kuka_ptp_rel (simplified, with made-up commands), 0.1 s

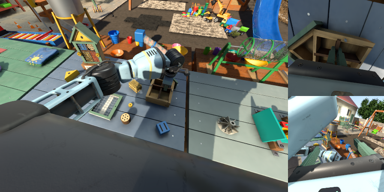R joints 105 37 -19 141 -108 77 18, 374 -91 553, 60 80 -7, 74 -52 42, 110. L joints 100 -1 -78 55 -111 89 -40, 589 -14 56, 0 -1 -100, -100 7 0, 8. Torso joints 399. Base. Head 15 56. Camera 185 19 531, 54 15 -83, 26 -97 0

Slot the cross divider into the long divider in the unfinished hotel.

L: PTP_REL {A1 -0.22, A2 -0.05, A3 -0.13, A4 -0.17, A5 -0.11, A6 -0.28, A7 -0.07}
L: GRIP(0.0)
